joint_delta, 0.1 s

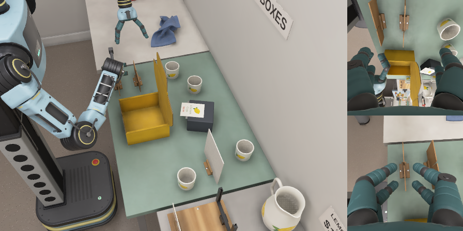R joints 28 22 -61 107 55 -59 62, 364 107 150, 3 71 -71, 100 -4 0, 25, tips 19 -21 131, 19 21 131, -19 21 131, -19 -21 131. L joints 48 58 -49 106 87 -84 -137, 464 210 240, 3 -37 -93, 100 6 0, 112, tips 19 66 131, 19 -66 131, -19 -66 131, -19 66 131. Torso joints 832. Base. Camera 365 -962 1107, 15 61 -78, 97 -25 0

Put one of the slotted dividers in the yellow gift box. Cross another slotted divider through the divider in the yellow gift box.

R498501499497500504497501t500500500i500501500m500501500r500499500 L495500498499496506498500t500495500i500505500m500505500r500495500 B500500500
